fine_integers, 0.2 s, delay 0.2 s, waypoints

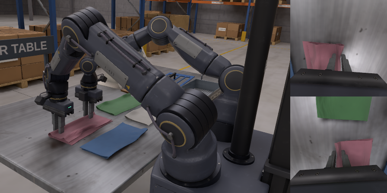R 612 -42 21, 5 0 -100, -100 -7 -5, 17. L 601 126 20, 5 0 -100, 100 6 5, 17. Base. Camera -159 743 491, 50 -80 -33, -84 -54 5
61218,-4234,2057,-22686,21235,-602,1693,60144,12639,2026,21278,22556,554,1692,0,0,0

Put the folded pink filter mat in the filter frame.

60918,-4296,2119,-22144,20707,-1577,1012,59742,12620,2127,20826,22055,1675,1032,-3,-12,0
